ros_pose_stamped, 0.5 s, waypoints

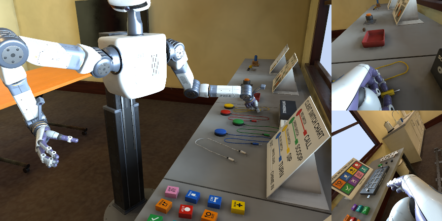R 208 -467 195, 81 50 -31, 52 -86 -5, 96, tips 15 -12 123, 21 106 124, 4 106 125, -13 107 122, -28 104 102. L 322 756 8, 39 32 -87, 63 -78 0, 1, tips 18 -34 105, 19 -57 107, 6 -44 71, -10 -40 62, -21 -39 57. Base. Camera 1022 -786 620, -66 66 -35, 71 70 -3
right_pose: {position: {x: 0.2077, y: -0.4670, z: 0.1953}, orientation: {x: -0.785, y: -0.204, z: -0.559, w: 0.175}}
right_gripper: {position: 0.0960}
right_thumb: {thumb_x: 0.0149, thumb_y: -0.0120, thumb_z: 0.1231}
right_index: {index_x: 0.0211, index_y: 0.1056, index_z: 0.1242}
right_middle: {middle_x: 0.0039, middle_y: 0.1063, middle_z: 0.1253}
right_ring: {ring_x: -0.0126, ring_y: 0.1067, ring_z: 0.1216}
right_little: {little_x: -0.0281, little_y: 0.1044, little_z: 0.1022}
left_pose: {position: {x: 0.3220, y: 0.7560, z: 0.0084}, orientation: {x: -0.910, y: -0.322, z: -0.244, w: 0.087}}
left_gripper: {position: 0.0007}
left_thumb: {thumb_x: 0.0177, thumb_y: -0.0344, thumb_z: 0.1054}
left_index: {index_x: 0.0186, index_y: -0.0567, index_z: 0.1072}
left_middle: {middle_x: 0.0065, middle_y: -0.0435, middle_z: 0.0706}
left_ring: {ring_x: -0.0099, ring_y: -0.0398, ring_z: 0.0625}
left_little: {little_x: -0.0212, little_y: -0.0393, little_z: 0.0566}
base: {forward: 0.0000, left: 0.0000, turn_left: 0.000}

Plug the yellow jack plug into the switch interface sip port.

right_pose: {position: {x: 0.2076, y: -0.4672, z: 0.1952}, orientation: {x: -0.784, y: -0.204, z: -0.559, w: 0.175}}
left_pose: {position: {x: 0.3223, y: 0.7557, z: 0.0378}, orientation: {x: -0.910, y: -0.323, z: -0.245, w: 0.087}}
left_gripper: {position: 0.0000}
left_thumb: {thumb_x: 0.0178, thumb_y: -0.0369, thumb_z: 0.1053}
left_index: {index_x: 0.0195, index_y: -0.0536, index_z: 0.1064}
left_middle: {middle_x: 0.0065, middle_y: -0.0435, middle_z: 0.0664}
left_ring: {ring_x: -0.0098, ring_y: -0.0408, ring_z: 0.0594}
left_little: {little_x: -0.0204, little_y: -0.0403, little_z: 0.0536}
base: {forward: 0.0001, left: 0.0000, turn_left: 0.000}
